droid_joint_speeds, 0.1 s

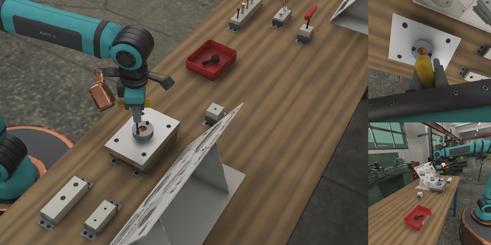R joints -38 -7 102 0 85 163, 474 324 157, 0 0 -100, 82 -58 0, 17. Camera 1228 -81 1041, -55 41 -73, 58 82 2

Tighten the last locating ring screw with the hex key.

[-0.02, -0.02, 0.02, -0.01, -0.04, -2.04, 0.99]
